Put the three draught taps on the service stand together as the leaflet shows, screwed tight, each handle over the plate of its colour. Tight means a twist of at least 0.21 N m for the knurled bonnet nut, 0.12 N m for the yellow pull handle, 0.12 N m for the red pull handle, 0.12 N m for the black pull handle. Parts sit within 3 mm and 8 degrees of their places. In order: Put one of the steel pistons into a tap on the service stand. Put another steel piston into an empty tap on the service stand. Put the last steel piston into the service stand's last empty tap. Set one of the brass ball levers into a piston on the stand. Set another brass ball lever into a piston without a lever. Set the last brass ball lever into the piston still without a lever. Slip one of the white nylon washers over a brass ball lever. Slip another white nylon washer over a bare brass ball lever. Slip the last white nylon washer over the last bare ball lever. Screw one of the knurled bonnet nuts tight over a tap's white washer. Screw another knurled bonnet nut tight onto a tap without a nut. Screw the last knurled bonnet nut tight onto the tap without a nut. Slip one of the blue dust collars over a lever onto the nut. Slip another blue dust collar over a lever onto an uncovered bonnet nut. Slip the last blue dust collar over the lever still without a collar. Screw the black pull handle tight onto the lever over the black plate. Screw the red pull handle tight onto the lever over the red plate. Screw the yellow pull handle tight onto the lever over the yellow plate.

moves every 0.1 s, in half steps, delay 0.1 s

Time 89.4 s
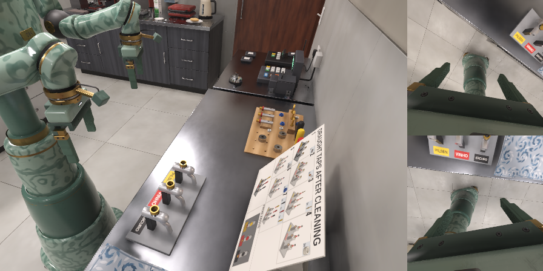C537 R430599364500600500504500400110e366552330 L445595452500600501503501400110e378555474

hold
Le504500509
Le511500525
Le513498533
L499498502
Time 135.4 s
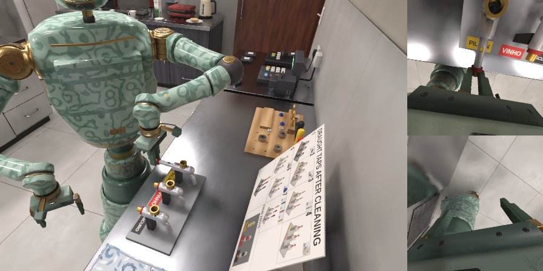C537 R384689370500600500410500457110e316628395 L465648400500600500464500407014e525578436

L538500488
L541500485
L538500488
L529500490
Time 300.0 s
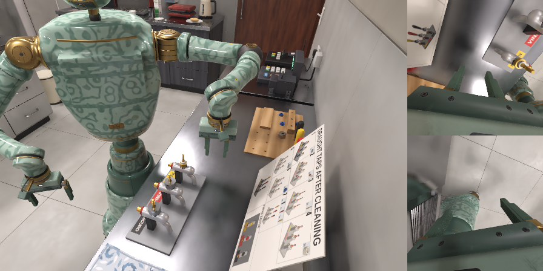C537 R367689388500600500403500476110e305629426 L516635398500600500400500503047e545575464

hold
hold
hold
hold
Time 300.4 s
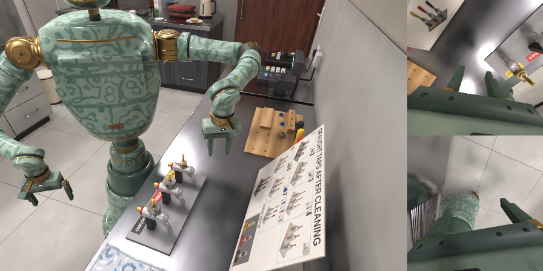C537 R367689388500600500403500476110e305629426 L518635399500600500401500484047e546575465

L513502510500454500500
L527506521500408500500
L533506527500388500500
L531506526500386500500
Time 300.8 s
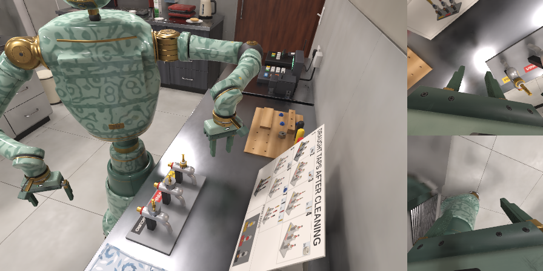C537 R367689388500600500403500476110e305629426 L521636402500600500417500444047e547575470

L531506526500386500500
L531506526500386500500
L530506527502388501500
L534508529502392501500
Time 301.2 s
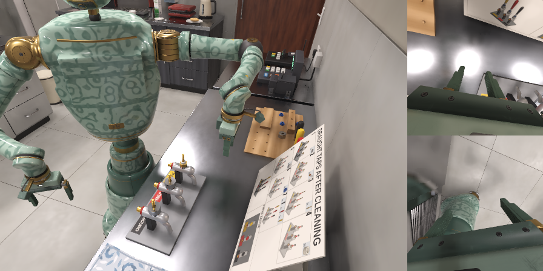C537 R367689388500600500403500476110e305629426 L527637407500600500476500403047e548574476

L549512539500420500500
L566516553501454498500
L578518565500480500500
L585520569
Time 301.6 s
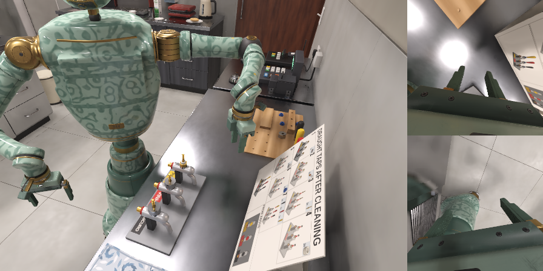C537 R367689388500600500403500476110e305628426 L539640417500600500536501407047e548575490

L588520571
L588520571
L588518571
L588520571501500498500
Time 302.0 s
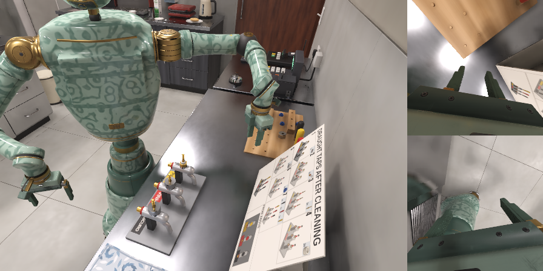C537 R367689388500600500403500476110e305628426 L558645432499600500537500407047e546575503

Re500500500 L588520571e490506536
L588520571
L587520568
L586520570
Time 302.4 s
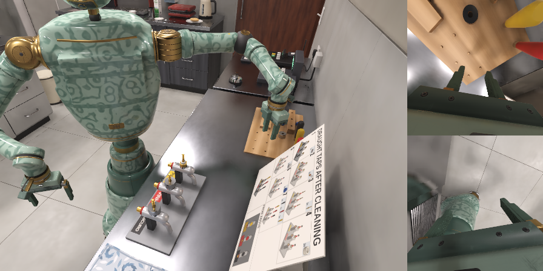C537 R367689388500600500403500476110e305628426 L577649448499600500537501407047e544576509

L580522564
L571524556
L546526537
L524524519
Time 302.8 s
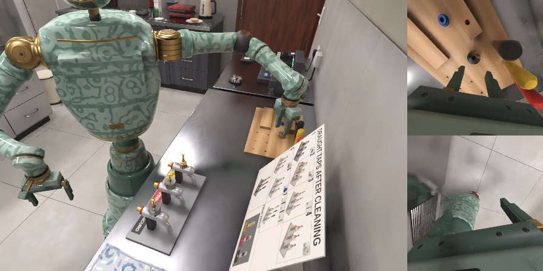C537 R367689388500600499403500476110e305628426 L592654461499600500537501407047e545576508

L508516507
hold
hold
hold
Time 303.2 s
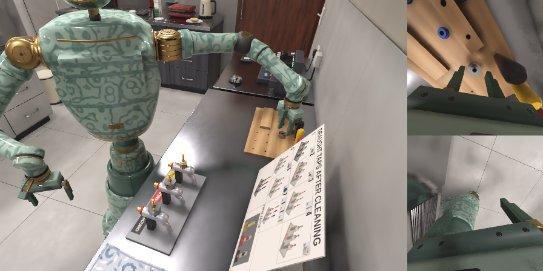C537 R367689388500600500403500476110e305628426 L594657462499600500537501407047e545576507

hold
hold
L498500499
hold
L498500499
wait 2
L499512502499500497500
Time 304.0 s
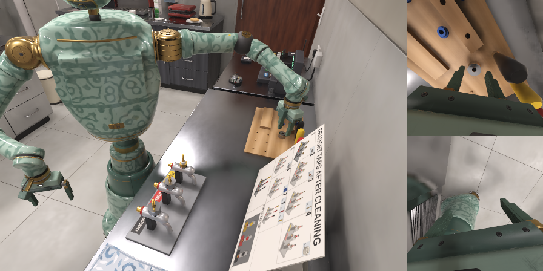C537 R367689388500600500403500476110e305628426 L594657462499600500537501407047e545576507

L498526503
L498528503
L502522501
hold
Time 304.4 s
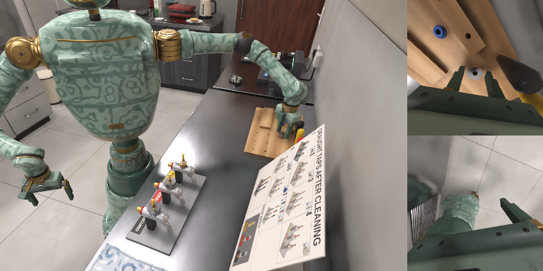C537 R367689388500600500403500476110e305628426 L594663462501600500537500407047e545577506

L500502500
hold
L499500502500500500477
hold
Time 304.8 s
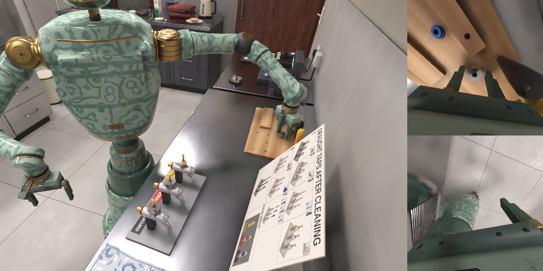C537 R367689388500600500403500476110e305628426 L594663462501600500537500407032e545577506

hold
hold
L500492500
L500478500
L500470500
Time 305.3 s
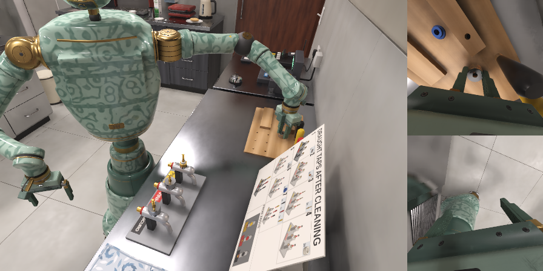C537 R367689388500600500403500476110e305629426 L594661462501600500537500407032e545576507

L499470502
L498478499
L500490500
hold
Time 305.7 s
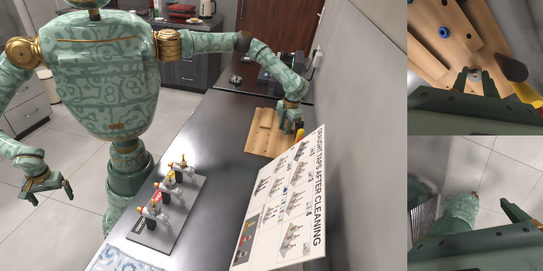C537 R367689388500600500403500476110e305628426 L594657462501600500537500407032e545576508

hold
hold
L491484495e495504509
L479468488500504500500e493502516
L453464470500510500500e493500519
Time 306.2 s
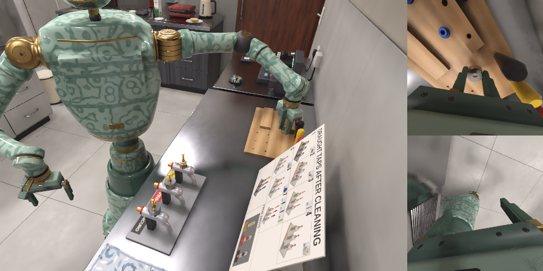C537 R367689388500600500403500476110e305629426 L593655462501600500536500407032e544576510

L425468453500514500500e496498514
L414472444502516501500e498498508
L409474441501518503500
L409474441501518503500
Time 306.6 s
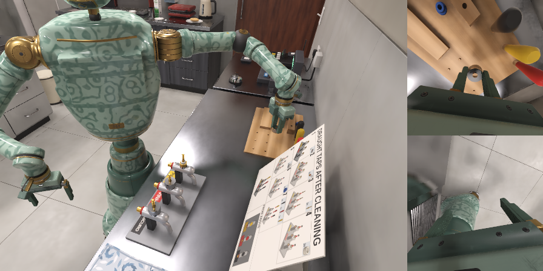C537 R367689388500600500403500476110e305628426 L580649453502600500528500404032e543576512

L409474441499518502500
L408472440499518502500
L408474440501518503500
L408474440501518503500
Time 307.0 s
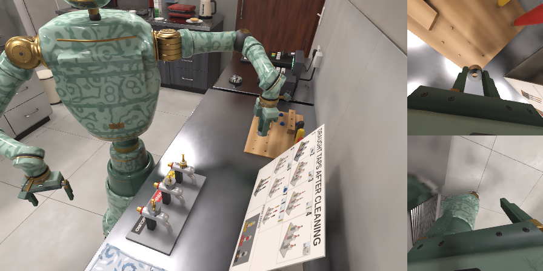C537 R367689388500600500403500476110e305628426 L559642439501600500514500401032e545575507

L409474441501518503500
L409472441500518500500
L409472441500518500500
L409474441499518502500
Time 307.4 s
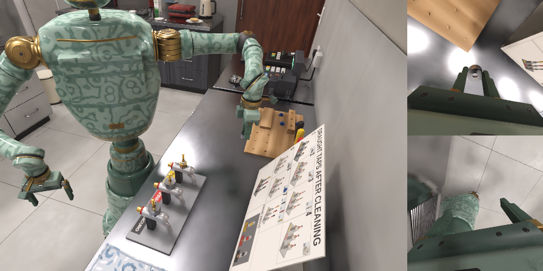C537 R367689388500600500403500476110e305628426 L543638428501600500502500400032e547575499

L410474444501518503500
L411472442500518500500e500492414
L411472442500518500500e494484408
L409472441499518502500e488482407
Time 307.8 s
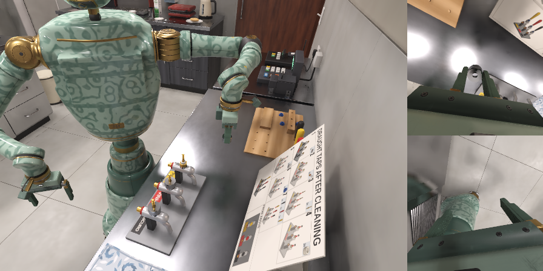C537 R367689388500600499403500476110e305628426 L521631413501600500487500401032e548573477

L411474442499518502500
L410474444499518502500
L411472442499518502500
L418476446500516500500
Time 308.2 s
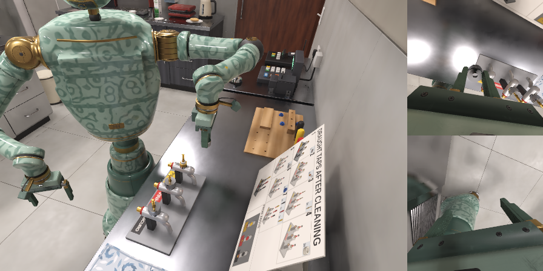C537 R367689388500600500403500476110e305628426 L502626401500600500474500403032e543569457

L427486454500514500500
L451500469499510502500
L474512485
L491512495497502501500
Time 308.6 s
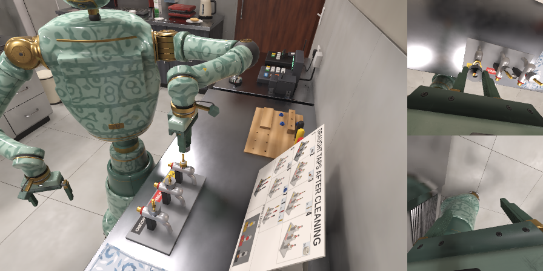C537 R367689388500600500403500476110e305628426 L489624392500600501466501406032e537568445

hold
hold
hold
hold
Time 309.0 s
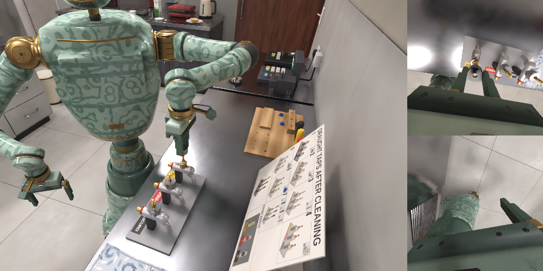C537 R367689388500600500403500476110e305628426 L489625391500600500465500406032e537569445

hold
L502500504
hold
hold
L500498500
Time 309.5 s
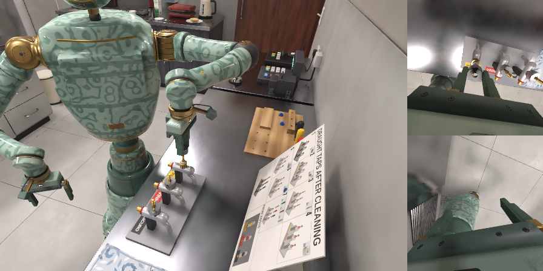C537 R367689388500600500403500476110e305628426 L489626392500600500465500406032e537569445

hold
L500500500
L500514500
L500528500
L498538499
L498542499
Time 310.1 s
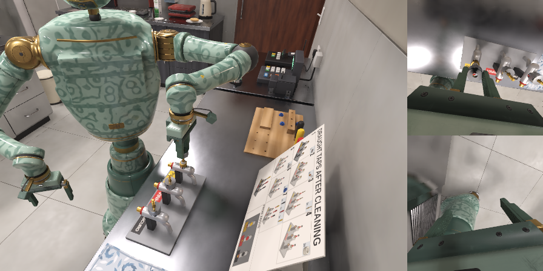C537 R367689388500600500403500476110e305628426 L489631391500600500465500406032e537571445

L499534502
L499522502
L499516502
L500512500
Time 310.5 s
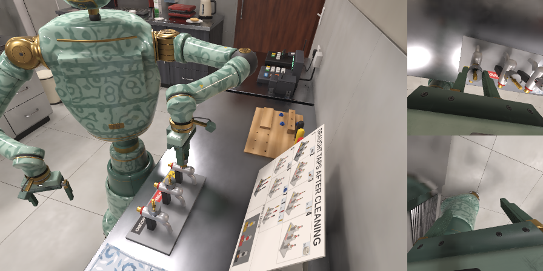C537 R367689388500600500403500476110e305628426 L489637391500600500465500406032e537575444

L500508500
hold
hold
L500500500500548500500
L500500500500598500500
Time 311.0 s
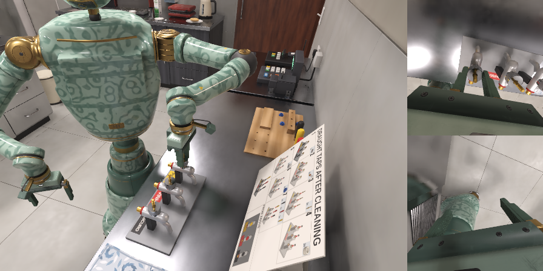C537 R367689388500600499403500476110e305628426 L489638391500600500465500406032e537575444

L500500500500620500500
L500500500500622500500
L500500500499622502500
L500500500499622502500
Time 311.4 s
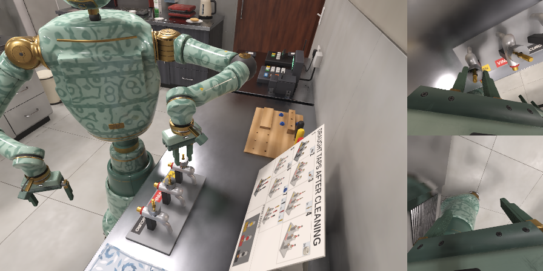C537 R367689388500600500403500476110e305628426 L489638391500600500409500459032e537579445

L500500500500622500500
L500500500500622500500
L500500500499622502500
L500500500499622502500
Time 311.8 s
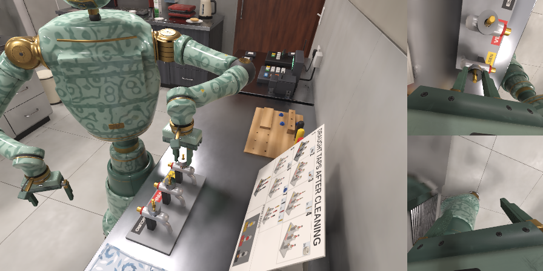C537 R367689388500600500403500476110e305628426 L489638391500600500411500547032e537583445

L500500500499622502500e496530502
L500500500500622500500
L500500500500620500500
L500500500499620502500
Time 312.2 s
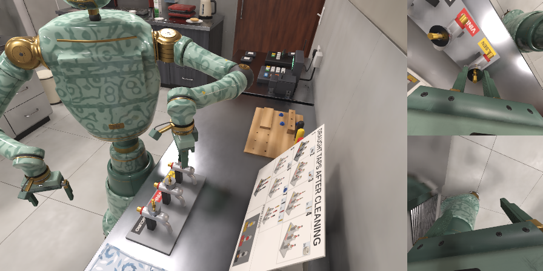C537 R367689388500600500403500476110e305629426 L489638391499600500482500598032e536589446

L500500500499622502500
L500500500497624501500
L500500500497622501500
L500500500499622502500e490532501
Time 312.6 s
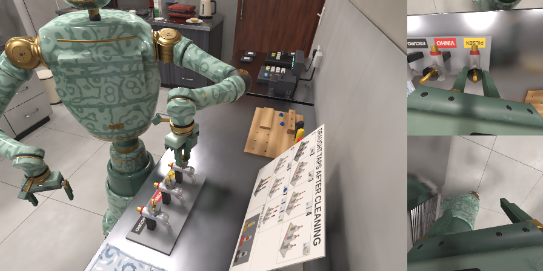C537 R367689388500600500403500476110e305629426 L489638392500600501573500568032e534594446

L500500500499622502500
L500500500499622502500
L500500500498622503500
L500500500498622503500e486538503
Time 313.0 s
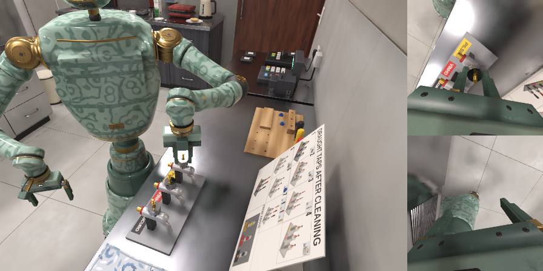C537 R367689388500600500403500476110e305629426 L489638392501600501599499485032e532600446

L500500500499622502500
L500500500499622502500e490520501
L500500500499622502500
L500500500499614502500
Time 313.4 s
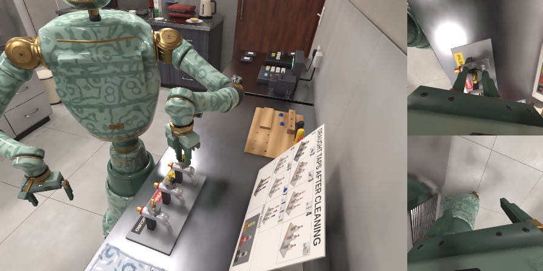C537 R367689388500600499403500476110e305628426 L489638391501600501550500414032e529606446

L500500500499572502500
L500500500499526502500
L500500500500504500500
hold
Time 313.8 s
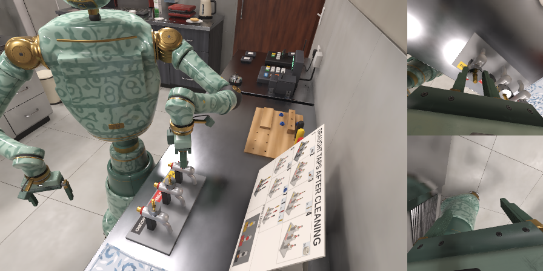C537 R367689388500600500403500476110e305628426 L489638391500600500509500400032e528608446

hold
L500500500500500500514
L500500500500500500512
hold
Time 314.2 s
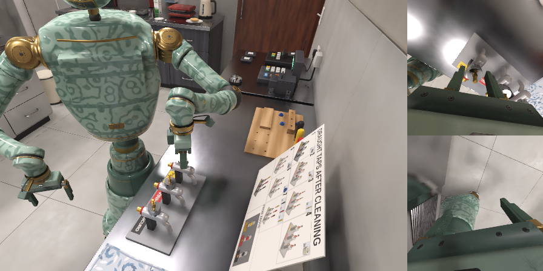C537 R367689388500600500403500476110e305628426 L489638391500600500509500400046e528608446

hold
L499500502500492500514
L499500502500450500500
L500500500500406500500
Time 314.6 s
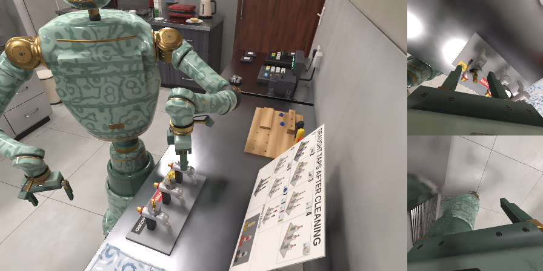C537 R367689388500600500403500476110e305629426 L489638391500600500524500403058e529607446

L500498500500382500500e513474501
L500498500500378500500
L499498502500378500500
L501500503500378500500
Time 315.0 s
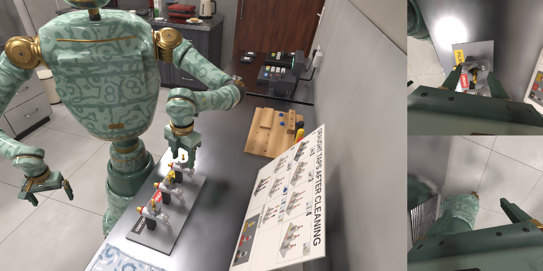C537 R367689388500600500403500476110e305628426 L489638391500600500590500457058e532601446

L500500500500380500500
L500498500502378501500e508476498
L500498500501378498500
L499498502501380498500
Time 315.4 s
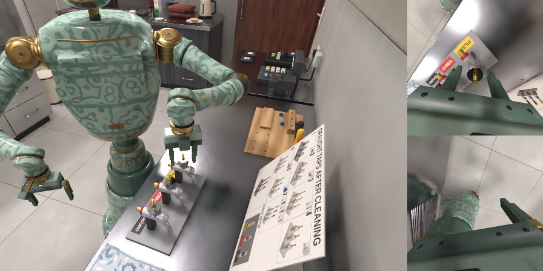C537 R367689388500600500403500476110e305628426 L489638391500600500594500533058e534596446

L499498502500380500500
L501498503500378500500
L500500500500378500500
L500500500500378500500
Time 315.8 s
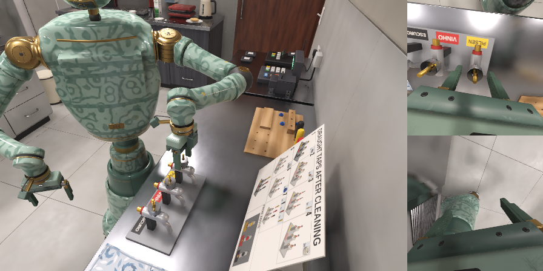C537 R367689388500600500403500476110e305628426 L489638391500600500522500597058e536589446

L500498500502378501500e504482500
L500498500502378501500
L500498500501380498500
L500498500501380498500
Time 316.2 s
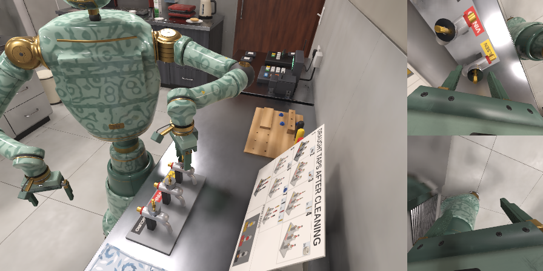C537 R367689388500600500403500476110e305629426 L489638391500600500438500578058e536584445

L499498502500378500500
L501500503500378500500
L499500502500378500500
L500498500500386500467
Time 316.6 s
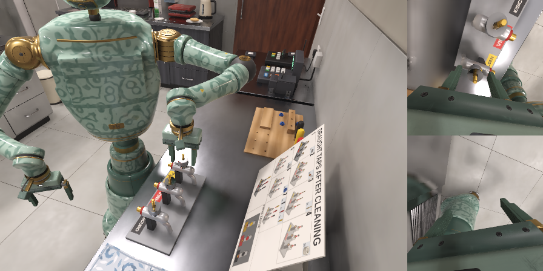C537 R367689388500600500403500476110e305629426 L489638391500600500401500511058e537581445

L500498500500428500500
hold
L499500502502496501500
L499500502502508501500
